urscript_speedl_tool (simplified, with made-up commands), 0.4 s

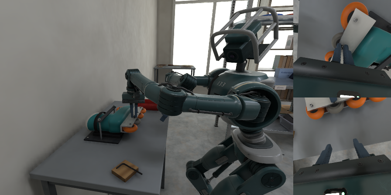R 83 328 728, -50 86 11, 20 -1 98, 63. L -67 336 757, -1 100 0, -100 -1 -3, 9. Base. Camera 438, 0 30 95, 100 1 0

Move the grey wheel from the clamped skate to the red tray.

right: speedl(in_tool([-0.002, 0.000, -0.007, 0.00, 0.00, 0.00]), a=5)
right: rq_move(109)
left: speedl(in_tool([0.000, 0.000, -0.005, 0.00, 0.00, 0.00]), a=5)
left: rq_move(255)
set_base([0.000, 0.000, 0.000])
